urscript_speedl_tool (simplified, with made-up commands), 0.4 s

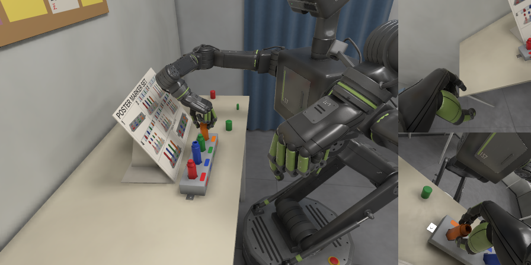R -25 494 838, 1 100 -1, 99 -1 -16, 25, tips 15 27 125, 24 66 126, 7 67 125, -10 40 66, -21 39 60. L 139 299 332, 0 100 0, 99 0 12, 27, tips 15 -17 125, 15 -75 125, 6 -44 74, -10 -41 66, -21 -39 59. Base. Camera 599, -4 53 85, 100 8 0

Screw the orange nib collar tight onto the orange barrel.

right: speedl(in_tool([0.001, 0.000, -0.001, 0.00, 0.00, -0.10]), a=5)
right: rq_move(233)
right: set_thumb([0.003, 0.018, -0.004])
right: set_index([-0.001, -0.012, -0.004])
right: set_middle([0.000, -0.009, -0.004])
right: set_ring([0.000, 0.000, 0.000])
right: set_little([-0.001, 0.003, -0.002])
left: speedl(in_tool([0.002, 0.001, -0.001, 0.00, 0.00, 0.00]), a=5)
left: rq_move(183)
left: set_thumb([0.000, 0.000, 0.000])
left: set_index([0.000, 0.000, 0.000])
left: set_middle([0.000, 0.000, 0.000])
left: set_ring([0.000, 0.000, 0.000])
left: set_little([0.000, 0.000, 0.000])
set_base([0.000, 0.000, 0.000])
